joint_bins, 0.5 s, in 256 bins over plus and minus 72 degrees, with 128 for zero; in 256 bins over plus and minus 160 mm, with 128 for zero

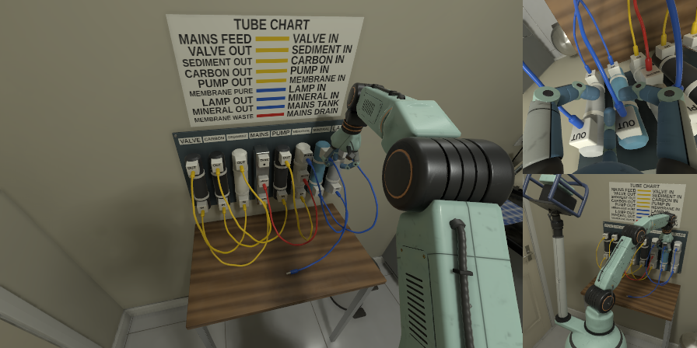R joints 16 32 55 7 76 -60, 617 -157 1155, 19 2 -98, 72 67 15, 30, tips 0 -24 133, 19 11 132, -20 11 132. Torso joints 281. Base. Head -8 36. Camera 58 197 1547, 80 -11 -59, -14 -99 0

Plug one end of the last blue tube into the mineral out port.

128 126 131 128 127 128 53 128 129 128 127 127 128 129 128 128 128 128 128 128 128 128
